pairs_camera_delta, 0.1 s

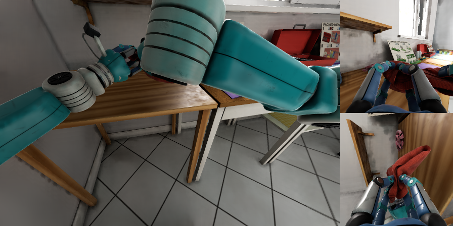R -42 -148 306, -24 -37 90, -65 75 13, 8, tips 0 -11 124, 11 0 125, 0 11 124, -11 0 125. L -102 -188 362, 52 -67 53, 52 -25 -82, 7, tips 0 10 124, 12 0 124, 0 -11 125, -11 0 124. Base. Head -11 37. Camera 996, 0 -80 -61

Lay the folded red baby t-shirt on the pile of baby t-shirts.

R: position x=+7 y=-2 z=+0 rotation rx=-0.3 ry=+3.2 rz=+1.8 grip=-8 thumb thumb_x=+0 thumb_y=+17 thumb_z=-10 index index_x=-26 index_y=+0 index_z=-17 middle middle_x=+0 middle_y=-23 middle_z=-15 ring ring_x=+25 ring_y=+0 ring_z=-16 | L: position x=+19 y=-7 z=+7 rotation rx=-0.7 ry=+3.9 rz=+3.9 grip=-7 thumb thumb_x=+0 thumb_y=-17 thumb_z=-10 index index_x=-23 index_y=+0 index_z=-14 middle middle_x=+0 middle_y=+25 middle_z=-16 ring ring_x=+22 ring_y=+0 ring_z=-15 | base forward=+0 left=+0 turn_left=+0.0
